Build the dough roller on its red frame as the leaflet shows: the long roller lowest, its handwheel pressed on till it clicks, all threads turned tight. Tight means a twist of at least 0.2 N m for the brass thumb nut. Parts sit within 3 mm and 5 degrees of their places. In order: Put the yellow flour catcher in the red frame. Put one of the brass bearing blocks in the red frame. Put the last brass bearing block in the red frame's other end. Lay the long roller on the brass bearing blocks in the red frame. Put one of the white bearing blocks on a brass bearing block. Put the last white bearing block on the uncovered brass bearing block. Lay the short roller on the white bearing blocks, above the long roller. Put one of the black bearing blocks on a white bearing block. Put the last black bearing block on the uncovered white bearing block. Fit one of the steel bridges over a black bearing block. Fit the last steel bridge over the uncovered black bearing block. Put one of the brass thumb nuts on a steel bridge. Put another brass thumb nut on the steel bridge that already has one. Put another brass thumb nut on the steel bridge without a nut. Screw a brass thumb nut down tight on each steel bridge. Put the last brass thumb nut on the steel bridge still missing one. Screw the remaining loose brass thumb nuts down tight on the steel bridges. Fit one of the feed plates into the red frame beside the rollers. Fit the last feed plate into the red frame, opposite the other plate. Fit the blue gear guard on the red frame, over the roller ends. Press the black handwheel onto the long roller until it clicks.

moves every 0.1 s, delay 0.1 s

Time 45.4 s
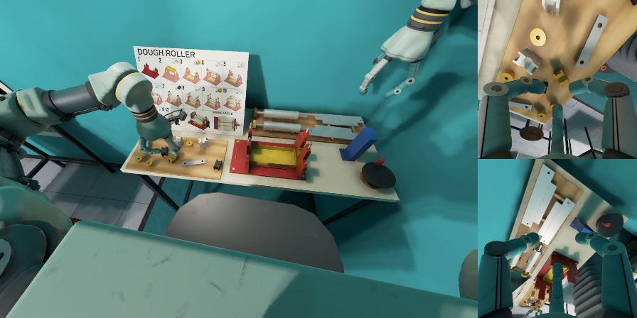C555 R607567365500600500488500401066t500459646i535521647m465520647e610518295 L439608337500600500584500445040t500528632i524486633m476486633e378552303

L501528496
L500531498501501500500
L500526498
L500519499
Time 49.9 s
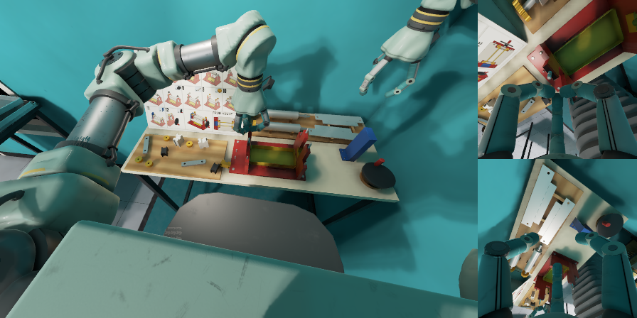C556 R607568365500600500488500401066t500459646i535521647m465520647e610518294 L510589341502600500597498477003t500512633i510494633m496497633e440545337

Rt500501500i498499500m502499500 Lt500499500i499500500m496498500
R490499496500495500500t500510500i491495500m509495500 L493495501499502497500t500510500i508495500m487493500
R478500492500487500500t500503500i496498499m503498499 L484490503497504494500t500518501i515491500m481489500
R458502487500475500500t500501500m501499500 L464488508492508487500t500517501i514492500m484491500
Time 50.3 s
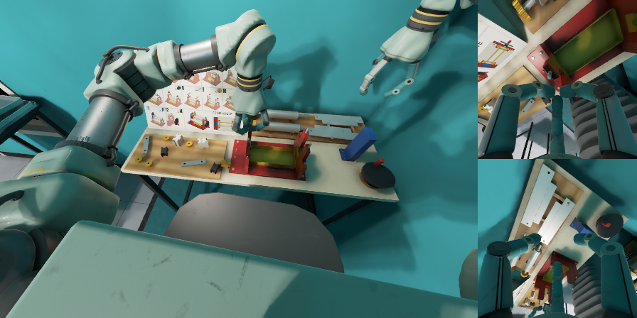C556 R606568365500600500490500401056t500464647i531518647m469518647e610518294 L509588342503600500597497476013t500516633i513492633m488493633e440545337

R440503482500464500500t500505500i496497500m504498500 L444490513487513480500t500509500
R426504478500455500500t500505500i496498500m504498500 L425493518483518473500t500503499
R417505476500449500500t500505500i496498500m504498500 L415496520481520468500e411530465
R414506474500447500500t500504499i495497499m505497499 L413496521482520465500t500500499e422526462
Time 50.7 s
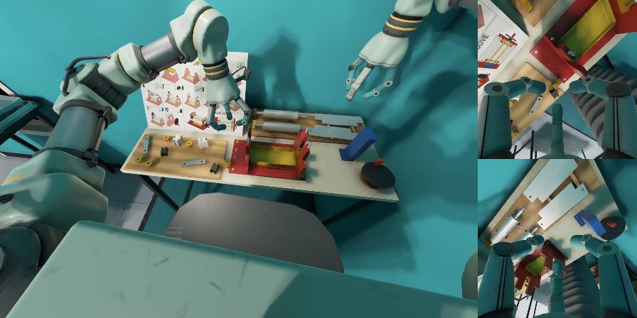C555 R588569360500600500527500404048t500468647i527516647m472516646e611516293 L493586345522596484590474465040t500529633i524486633m476486633e421550333

R414506474500446500500t500501500i500499500m501500500 L417497520484518465500e439520465
R415506473500446500500t500504499i495497499m505497499 L428497517487516469500
R415507473500446500500t500500501i501500500m499500500 L442497513490513474500
R415507473500446501500 L459498509494509481500
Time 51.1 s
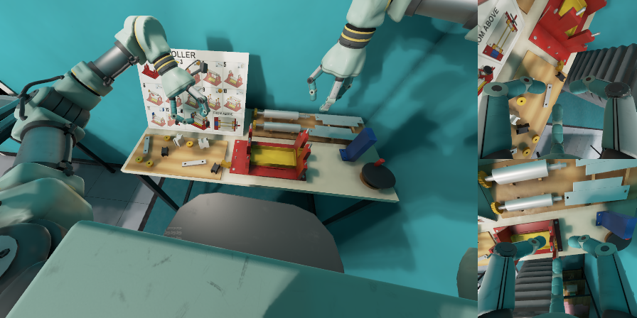C555 R562572353501600500576500435040t500471646i524514646m476514646e607515296 L469585351549578462566438458041t500528633i524486633m476486633e399557321

R415507474500446501500i502501501m498501501 L473498506496506487500
R415506474500446501500 L485498503498504493500
R415506473500446500500
R415506473500446500500
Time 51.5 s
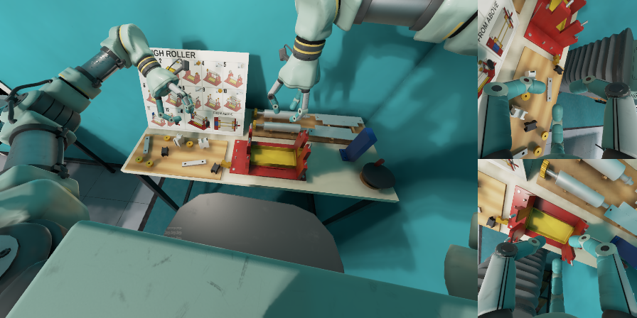C556 R535574345500600501599500487044t500470647i526515647m474515647e595514303 L460584353557568454553427457041t500528633i524486633m476486633e395557318

R415507473500446500500 L501498498500500500500
R415507474500446500500 L501499498
R417509474500446500500
R429520478499446501500
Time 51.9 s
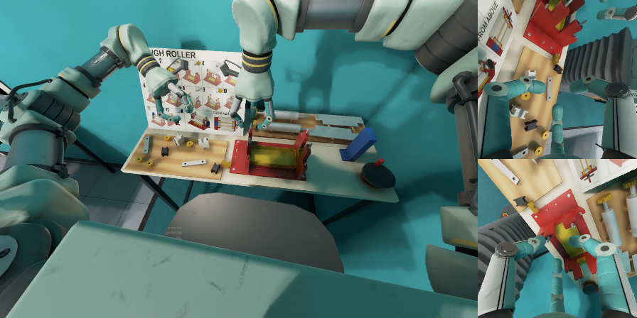C556 R508577337501600501590499545044t500470647i526515647m474515647e576513309 L460584353557568454553427457041t500528633i524486633m476486633e395557318

R447537483499446501500
R468555489500452501500
R485567494500462501500e485546514
R495566497500475501500e493545512
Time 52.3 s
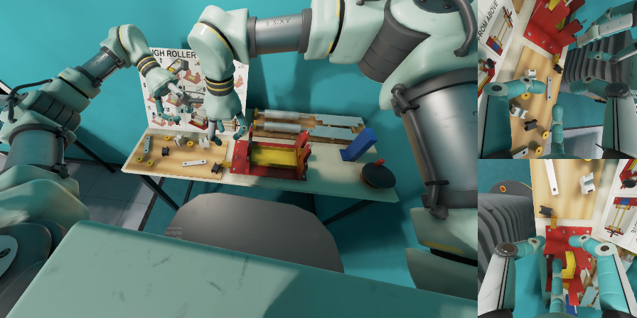C555 R492588333500600500552500585044t500470647i526515647m474515647e560518313 L460584353557568454553427457041t500528633i524486633m476486633e396557318

R499557498e496543510
R501542498
R501528498501498500500
R501515498
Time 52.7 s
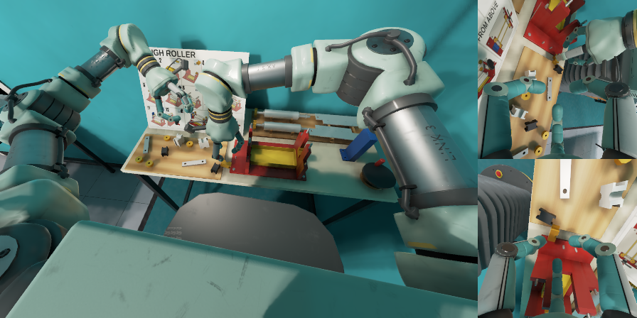C556 R491606332500600500538500593044t500470647i526515647m474515647e558530316 L460584353557568454553427457041t500528633i524486633m476486633e395557318

hold
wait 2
R501499499
hold
hold
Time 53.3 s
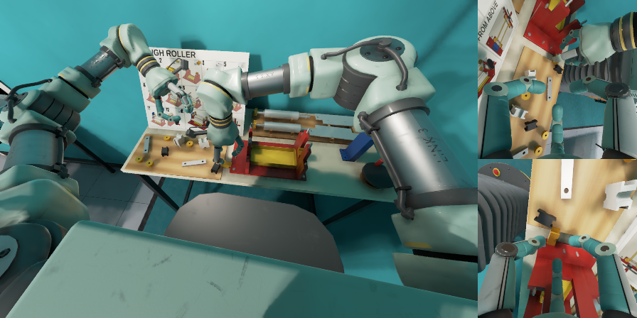C556 R491609332500600500537500593044t500470647i526515647m474515647e558533317 L460584353557568454553427457041t500528633i524486633m476486633e395557318

hold
hold
R502498499
R503498499 L502499498
hold
R502499499
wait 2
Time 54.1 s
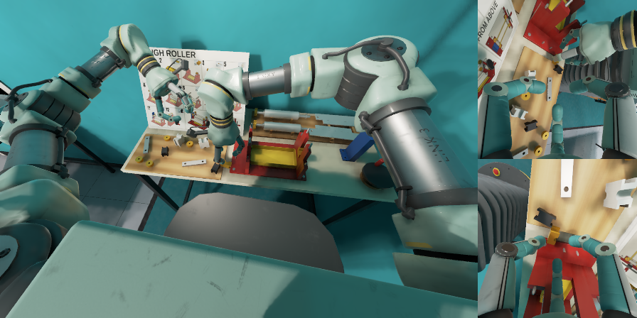C556 R491609332500600500537500593044t500470647i526515647m474515647e558533317 L460584353557568454553427457041t500528633i524486633m476486633e395557318

R501505499500495500500t500502499i498499499m502499499
R501511498500490500500t500506498i494497498m506497498
R501517498500487500500t500502500i498499500m502499500
R501518498500487500500t500503499i496498499m504498499
R501517498t500499501i501501501m499501501
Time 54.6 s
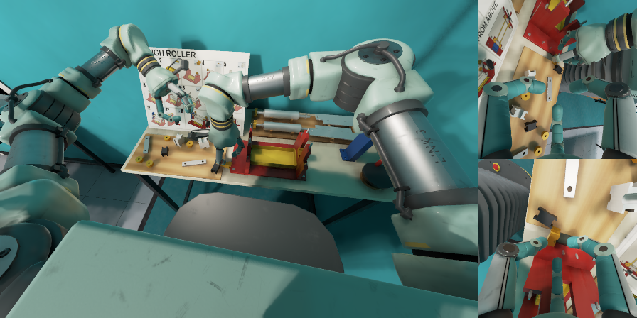C556 R491611332500600500530500595036t500474646i522513646m478513646e558534317 L460584353557568454553427457041t500528633i524486633m476486633e395557318

R501515499
R501513499m498501501
R501511499
hold
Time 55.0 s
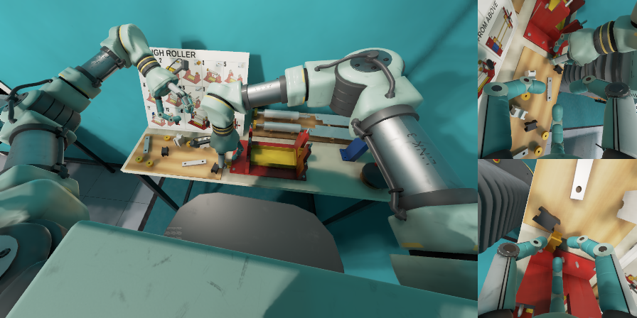C556 R491617332500600500523500597038t500473647i523513647m477513647e558538318 L460584353557568454553427457041t500528633i524486633m476486633e395557318

R501503498
hold
Rt500505500i496498500m504498500
Rt500506500m504497500
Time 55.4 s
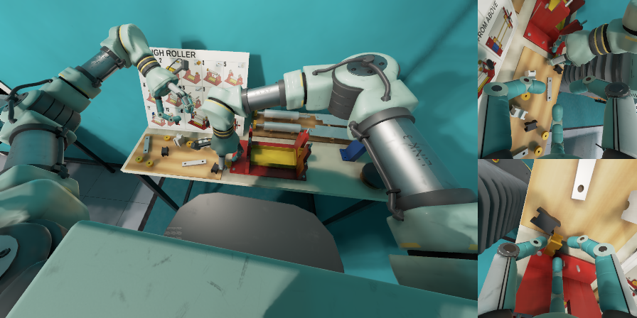C556 R492619332500600500523500597038t500473647i523513647m477513647e557539318 L460584353557568454553427457041t500528633i524486633m476486633e395557318

Rt500506500i496497500m505497500
Rt500506500i496497500m505497500
Rt500501500i496497500m502499500
Ri495498500m500500499
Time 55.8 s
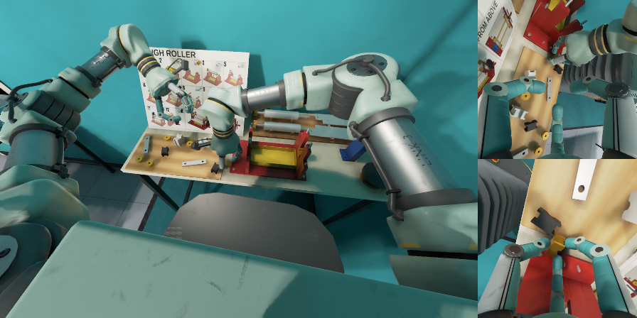C556 R492619332500600500523500597027t500479647i519511647m481511647e557539318 L460584353557568454553427457041t500528633i524486633m476486633e395557318

Rt500505498i497498498m504497498
R501499499t500510496i493496496m509494496 L501498498
Rt500514495i489493494m513492494
Rt500514494i489491493m511492494
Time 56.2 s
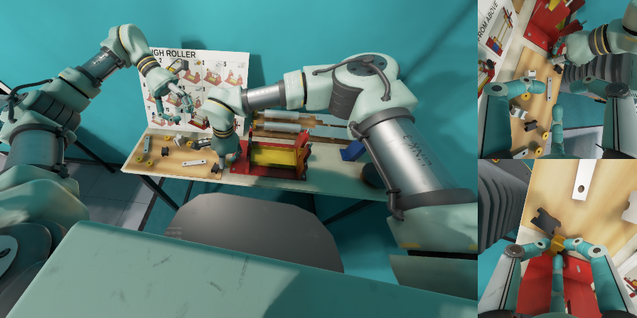C556 R492619332500600500523500597022t500480647i516510646m485510646e557539318 L460584353557568454553427457041t500528633i524486633m476486633e395557318

Ri490490494m507492496
Rt500512494i495491496m503492497
Rt500511495i499492498m500492499
Rt500509496i502493499m497493500
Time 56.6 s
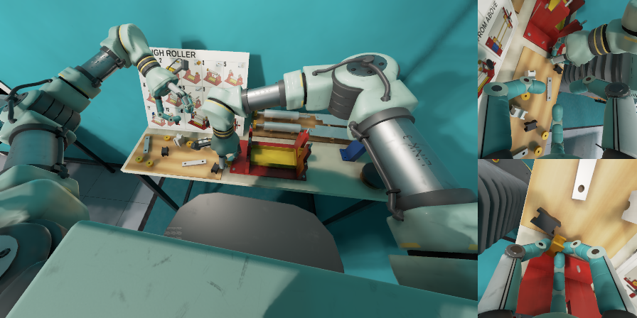C556 R492619332500600500523500597015t500481647i510509644m491510644e557539318 L460584353557568454553427457041t500528633i524486633m476486633e395557318

Rt500510496
Ri502493499
Rt500512495
R500496499
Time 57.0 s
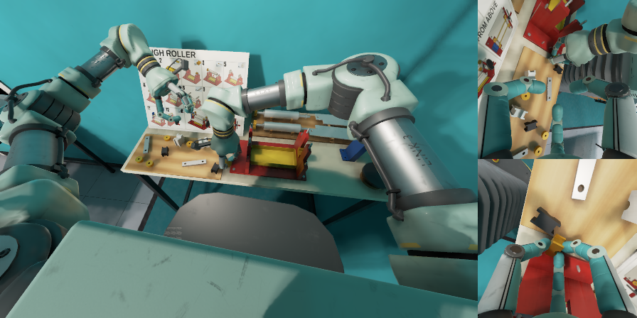C556 R492619332500600500523500597017t500480647i512509644m489509644e557539318 L460584353557568454553427457041t500528633i524486633m476486633e395557318

R500490499m497493500
R499484499
R498480500
R496479503
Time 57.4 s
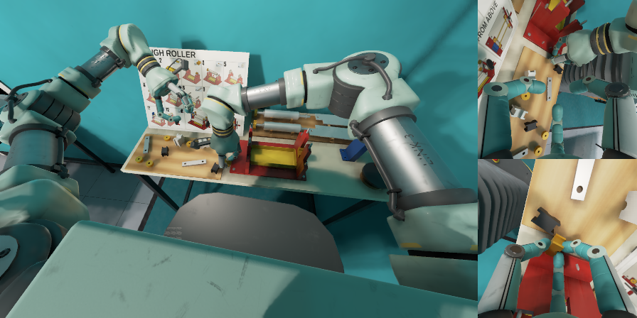C556 R491617332500600500523500597017t500480647i512509644m489509645e557538318 L460584353557568454553427457041t500528633i524486633m476486633e395557318

R493478507i501492499m499492498
R491479508t500514494i500491499m500491498
R492483508t500515493i499490498m501490497
R495489505m500490498
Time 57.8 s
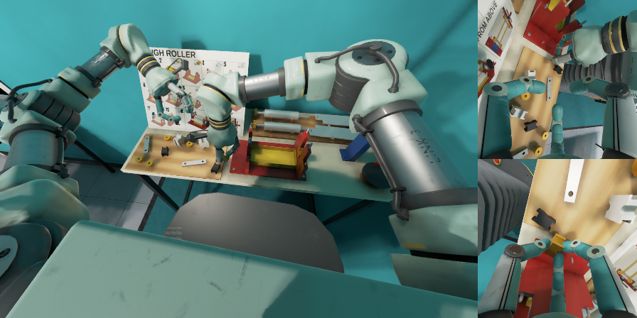C556 R489611334500600500523500597017t500480647i512508645m489509644e555534317 L460584353557568454553427457041t500528633i524486633m476486633e395557318

Ri500490497
hold
R500498499t500514494i492494495m508494495
hold
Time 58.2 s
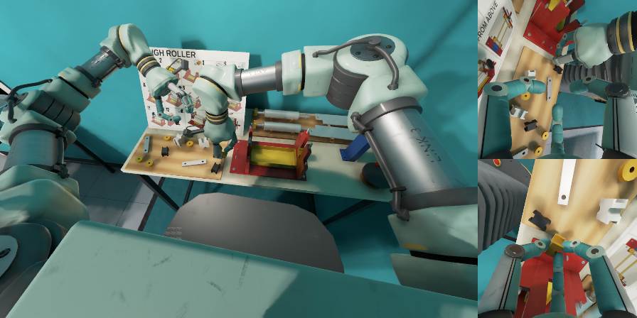C556 R488609336500600500523500597016t500480647i511508644m489508645e554532317 L460584353557568454553427457041t500528633i524486633m476486633e395557318

hold
hold
hold
R500500500500493499500
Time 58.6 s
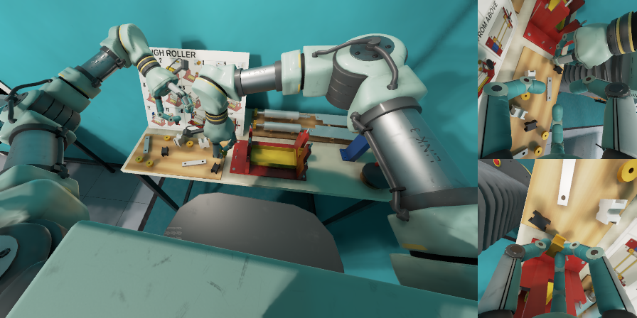C556 R488609336500600500523500597013t500480647i508509643m493509643e554532317 L460584353557568454553427457041t500528633i524486633m476486633e395557318

R498501502500485497500
R495503505501473494500
R493504507501463492500
R491505509501456491500
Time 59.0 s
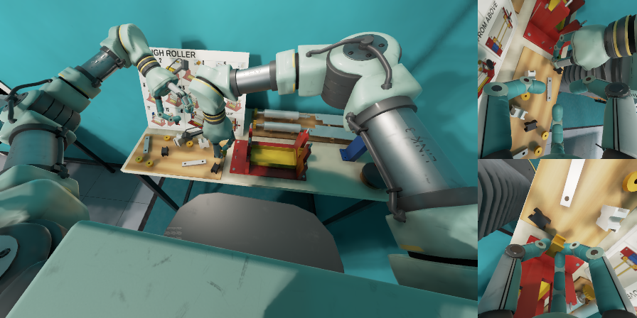C556 R487609337504600501506499600013t500480647i508509643m493509643e551532317 L460584353557568454553427457041t500528633i524486633m476486633e395557318

R491506510501452490500
R491506511501450490500
R491507510501451490500
R492505508501458491500
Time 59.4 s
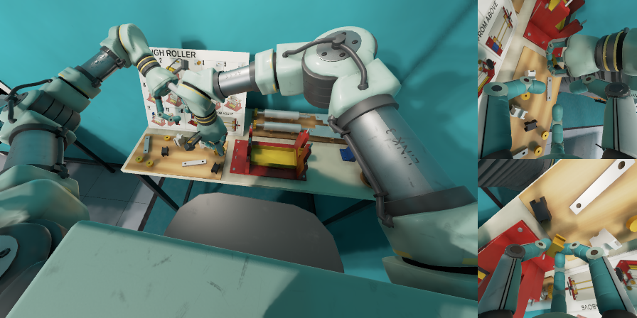C556 R484612340513599506456500590013t500480647i508509643m493509643e541530315 L460584353557568454553427457041t500528633i524486633m476486633e395557318

R494504505501467493500e468482488
R497502502502478495500e471475486
R499502500502485497500
R500501498502491499500
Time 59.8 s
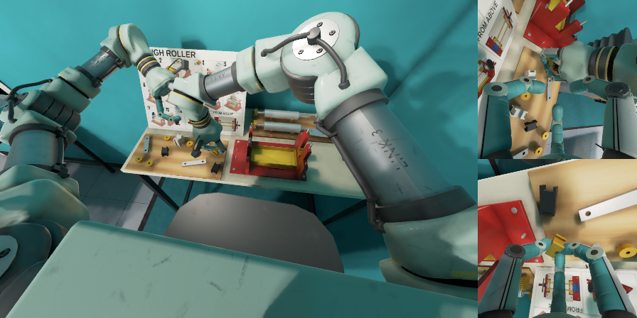C556 R482614343517598512428504569013t500480647i508509643m493509643e532526312 L461584353557568454553427457041t500528633i524486633m476486633e395557318

hold
hold
hold
hold
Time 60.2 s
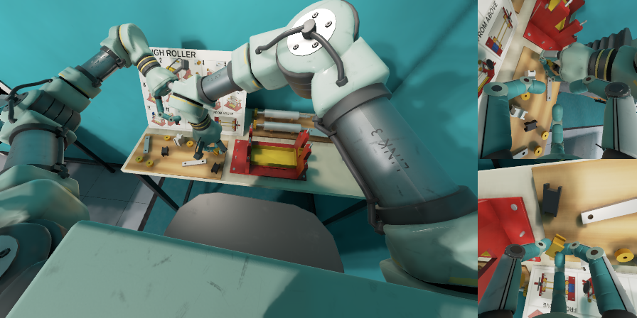C556 R482614343517597514424504565013t500480647i508509643m493509643e530523311 L461584353557568454553427457041t500528633i524486633m476486633e395557318

hold
R501500500498506503500
R502501501496513507500e515515508
R503502503493520512500
R504502504492524514500
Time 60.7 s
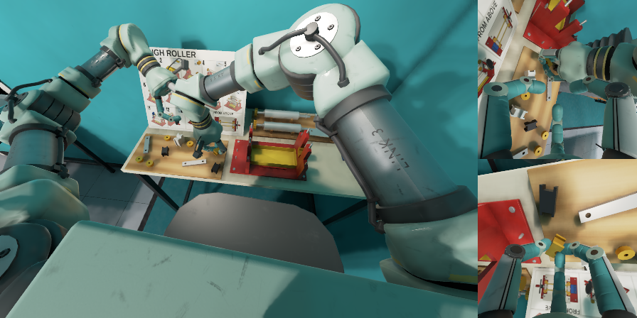C555 R482615343514598511428502570013t500480647i508509643m493509643e531524311 L461584353557568454553427457041t500528633i524486633m476486633e396557319

R504502504493523513500
R503502503494519511500
R502503501496512507500
R501505499
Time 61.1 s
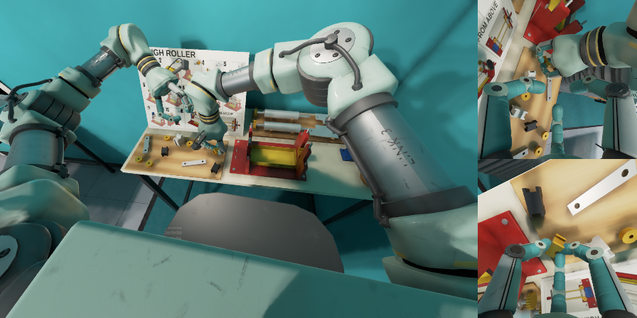C556 R482616344502600501447500585013t500480647i508509643m493509643e539529315 L460584353557568454553427457041t500528633i524486633m476486633e395557318

R501505498
R501505499
R501504499
R502504499t500510496i497495498m503495498
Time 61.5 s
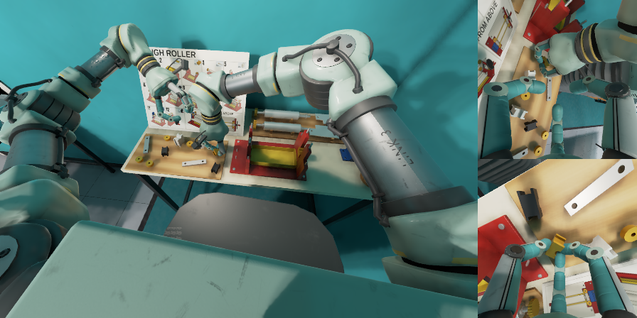C555 R482617344500600500450500586013t500481647i508509643m493509643e541531315 L460584353557568454553427457041t500528633i524486633m476486633e395557318

Rt500503499i499498499m500498500
R501502499t500499500i501500500m499500500
Rt500498500i502501500m497501501
Rt500497500i503501500m496501501
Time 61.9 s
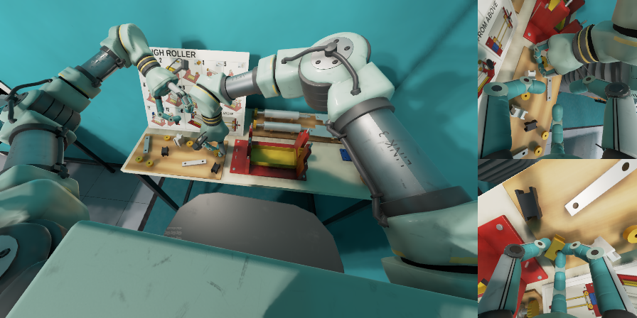C556 R483619344500600500449500586015t500479647i508510643m493510643e541532316 L460584353557568454553427457041t500528633i524486633m476486633e395557318

R501499498t500496499i504502500m495502500
Rt500491499i513505502m486505502
Rt500493499i513504502m486504502
Rt500496500i511503502m489503502
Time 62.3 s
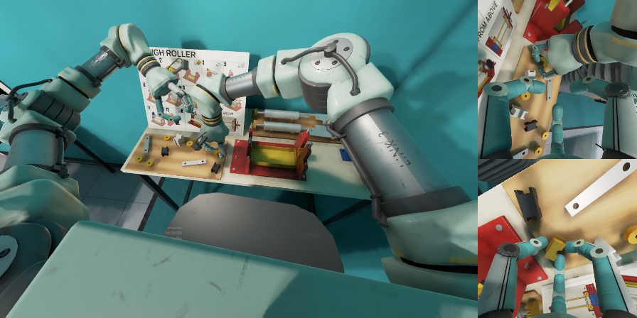C556 R482619344500600500449500586032t500472647i517514645m484514644e541532316 L461584353557568454553427457041t500528633i524486633m476486633e395557318

Rm494501501
Ri503500501m497500501
Ri502500501m498500501
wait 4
R502499497
Rt500504500i497497500m503498500
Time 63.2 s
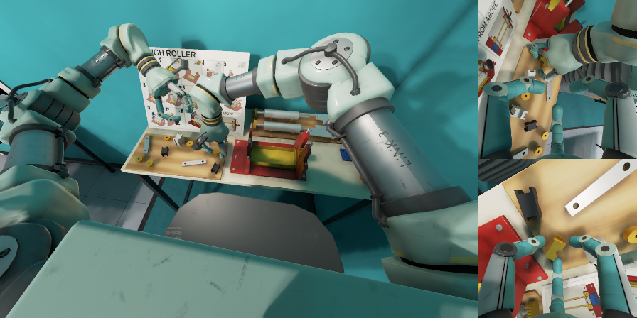C556 R483619344500600500449500586044t500470647i525515647m475515647e541532316 L460584353557568454553427457041t500528633i524486633m476486633e395557318

R502499497t500505500i496497500m504497500
Rt500505500i496497500m504497500
R501499498t500505500i495498500m504497500
R501499498t500505500i495498500m504498500
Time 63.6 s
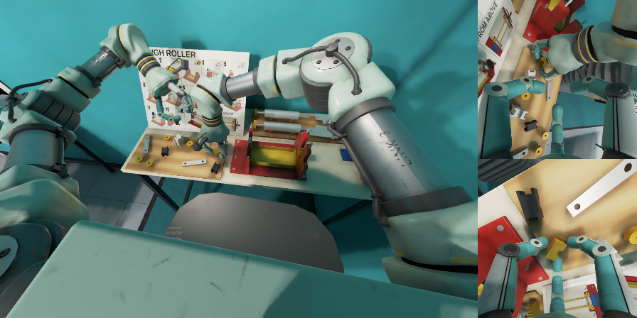C556 R483619344500600500449500586034t500475647i522512647m478512647e542532316 L460584353557568454553427457041t500528633i524486633m476486633e395557318

Rt500505500i495497500m504498500
Rt500505500i496497500m504498500
Rt500505500i495497500m504497500
Rt500502499i497498499m502499499
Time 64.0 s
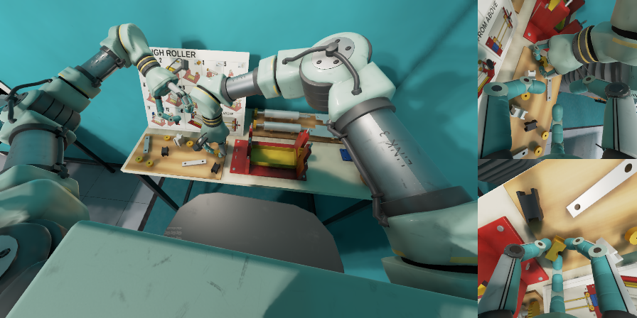C556 R483619344500600500449500586025t500480647i517510647m482511647e542532316 L460584353557568454553427457041t500528633i524486633m476486633e395557318

Rt500505497i492495496m507496496
Rt500509495i487492492m512493493
Rt500512494i487492492m513492493
Rt500510496i492492495m505495498
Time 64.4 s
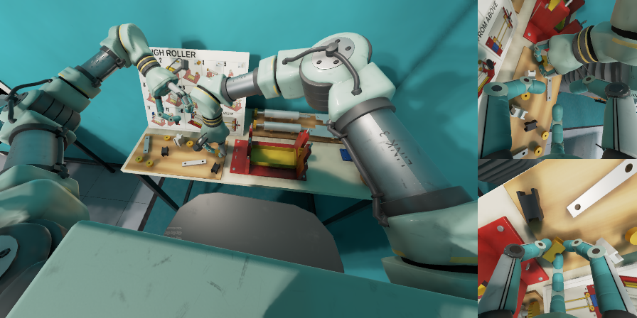C556 R483619344500600500449500586017t500481646i513510646m489509644e542532316 L460584353557568454553427457041t500528633i524486633m476486633e395557318

Rt500507498i498494499m499498501
Rm499497500
Rt500505498m501496499
Rt500506498i496497498m505494498
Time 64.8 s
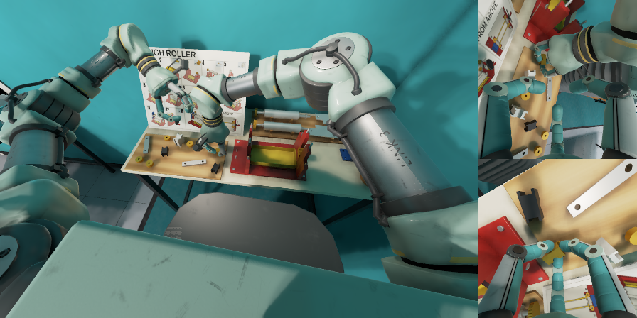C556 R483619344500600500449500586012t500485645i511505645m487508645e542532316 L461584353557568454553427457041t500528633i524486633m476486633e395557318

hold
Rt500507497i495498498m506494497
Rt500503498i497499499m503497498 L497495501
Rt500499500i500500499m500500499 L491487506499499501500
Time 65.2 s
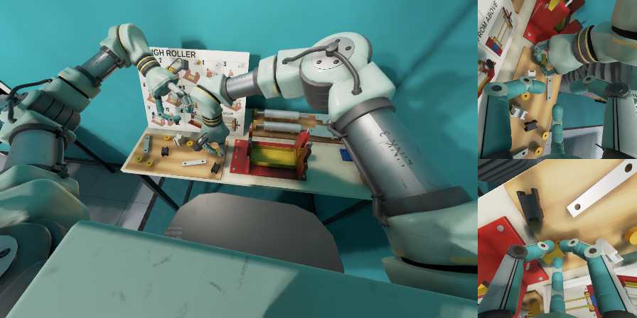C556 R483619344500600500449500586012t500486646i511505645m488508645e542532316 L460584353557568454553427457041t500528633i524486633m476486633e395557318

Rt500498500i502501500m498501500 L486484507496493506500
Rt500497500i503501500m497502500 L485486504491483514500
Rt500496500i504502500m496502500 L486492497486473522500
Rt500492500i508505500m492504500 L487497493482466527500
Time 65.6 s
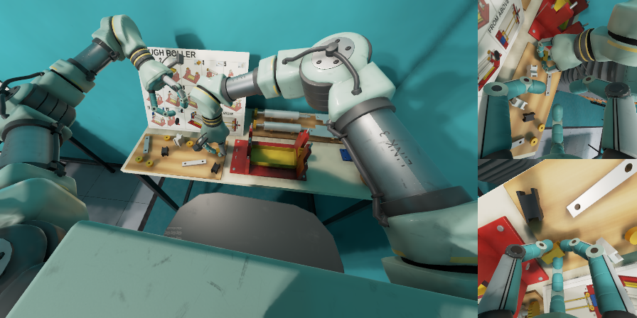C556 R483619344500600500449500586017t500483646i513506645m485509645e542532316 L456580355556570455562429466041t500528633i524486633m476486633e395553318

R500499499t500486500i514509501m486507501 L488498491480462529500
R499499499t500488501i513509502 L489499491480460530500
R499494499t500492501m493504501 L489499491481459529500
R500484499 L489500490482458529500
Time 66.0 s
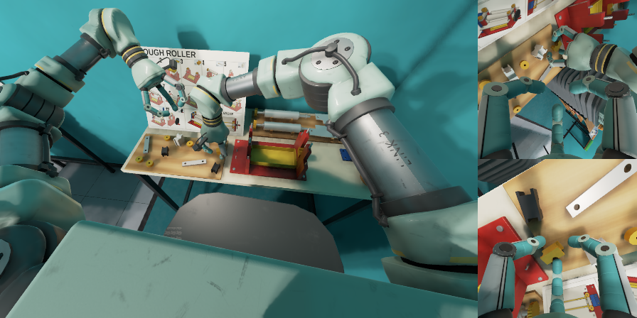C556 R483619344500600500449500586046t500469646i526515646m472516646e542532316 L452580353550578461586450510041t500528633i524486633m476486633e391552316

R501474499501501500500 L488500490483456528500
R501469498500504500500i501501500 L489500490484456527500
R501472498500512500500 L489500490485455526500
R501480499500523501500 L489500490486454525500e494503494
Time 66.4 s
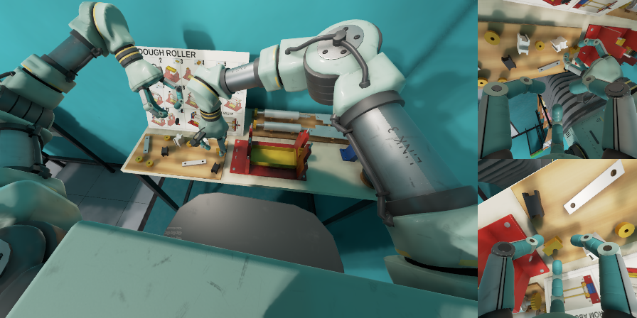C556 R482612344500600500451500587050t500467647i529516647m471516646e542528315 L448581351542585468581482556041t500528633i524486633m475486633e388551313

R502488500500535500500 L489500491487453524500
R502494500500544500500 L488500491489452523500
R502497500500549500500 L488500491490452522500
R502499500500551500500 L488500490490451522500
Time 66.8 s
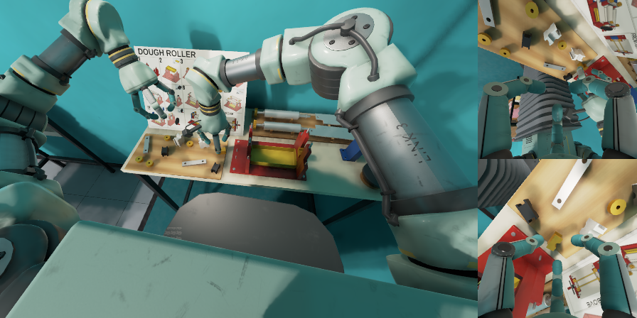C556 R483608344500600500485500599051t500467647i529517647m471516646e542525314 L444581349533591475544509589041t500528633i524486633m475486633e386552310

R502499500500552500500 L489500490491451521500
R502499501500552500500 L489500490493450519500
R502499501500552500500 L489500491495449518500
R502499500501552500500 L489500491496449517500
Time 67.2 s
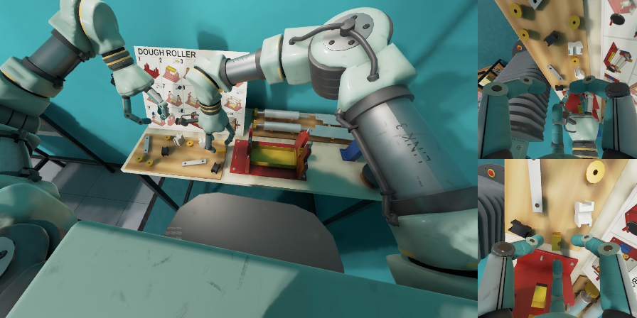C555 R483608345500600500540500592051t500467647i529517647m471516646e542525314 L440582346524595482490521597041t500528633i524486633m475486633e383552308

R502499500501553500500 L489500491497449516500
R503499500501553500500 L489500490497448516500e494498493
R503499501500553501500 L489500490499448515500e494495493
R503499501500552501500 L489500490500447513500e491491490
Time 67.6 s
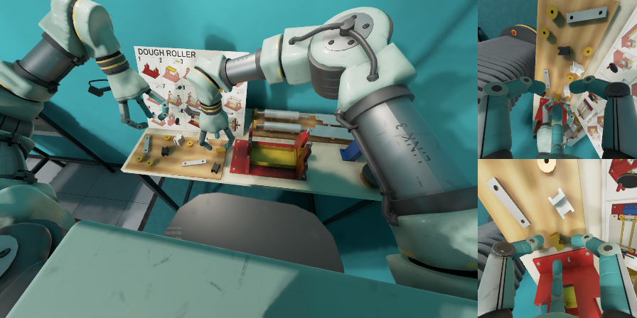C555 R483609345500600500583499556051t500467647i529517647m471516646e542525314 L436583344515598489437518576041t500528633i524486633m475486633e381553306

R502499500500552501500 L489501491502449512500e490493489
R502499500500552500500 L489501491503451510500e493492491
R502498500500553500500 L491500492503457509500e494493493
R502498500500553500500 L492499493502465507500
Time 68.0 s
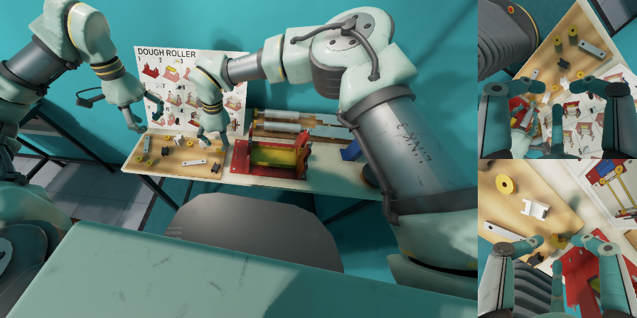C555 R484609346500600500600500503051t500467647i529517647m471516646e543525314 L432583342506600497405507531041t500528633i524486633m475486633e378550302

R502499500500553500500 L495499495502474505500
R502499500500552500500 L497499496501482504500
R502498500500552500500 L499499498501489502500e500497500
R502498500500552500500 L499499498
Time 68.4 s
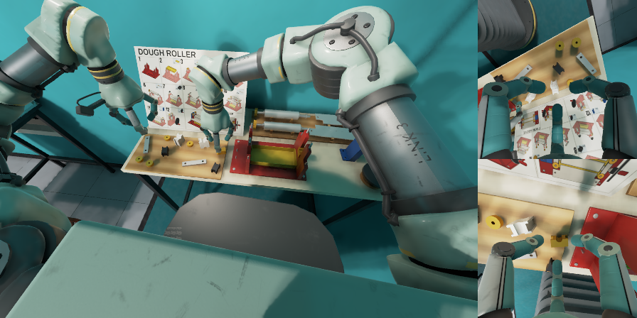C555 R484609346500600500586500449051t500467647i529517647m471516646e543525314 L430584341501600500400501503041t500528633i524486633m475486633e377549301

R502498500501551500500
R502499500501548500500
R502499500500542500500
R502499500500534500500
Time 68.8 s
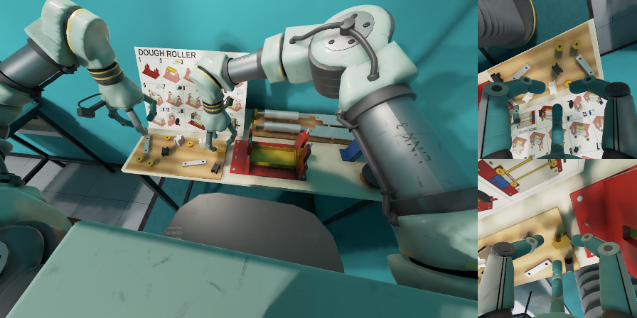C555 R485609347500600500548500412051t500467647i529517647m471516646e543525314 L429584341500600500400500500041t500528633i524486633m475486633e377548300

R502499500500526500500
R501499499500517500500
R501498499500510500500
R501498499500505500500
